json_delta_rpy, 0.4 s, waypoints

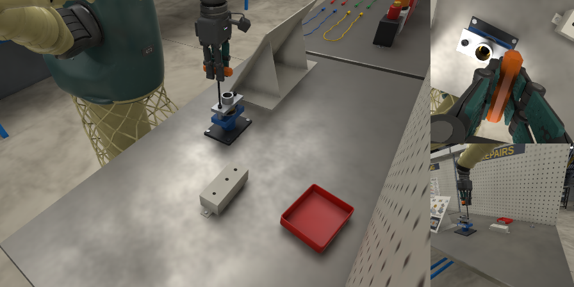R 603 -116 1089, 0 0 -100, 13 -99 0, 17. Base. Camera 1014 -677 1458, -46 58 -67, 82 57 -6

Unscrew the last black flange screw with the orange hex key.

{"arm": {"position": {"x": 0.0, "y": 1.1, "z": 0.9}, "rotation": {"roll": 0.0, "pitch": 0.2, "yaw": -49.3}, "grip": 0.00}}
